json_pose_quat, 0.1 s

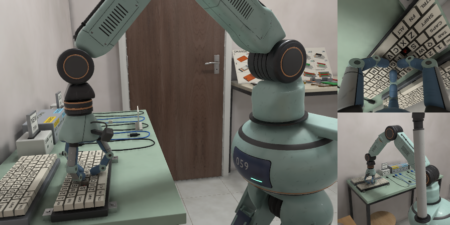R 522 -59 883, 1 1 -100, 99 -12 1, 20, tips 0 -19 132, 14 8 133, -16 8 133. Base. Camera 646 564 1173, -48 -85 -23, -87 49 -2
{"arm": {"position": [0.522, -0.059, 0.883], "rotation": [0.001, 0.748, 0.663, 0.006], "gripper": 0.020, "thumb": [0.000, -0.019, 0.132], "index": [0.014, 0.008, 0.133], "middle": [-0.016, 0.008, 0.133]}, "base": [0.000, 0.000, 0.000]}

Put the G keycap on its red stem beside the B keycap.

{"arm": {"position": [0.520, -0.059, 0.886], "gripper": 0.011, "thumb": [0.000, -0.015, 0.133], "index": [0.010, 0.005, 0.133], "middle": [-0.011, 0.006, 0.133]}}
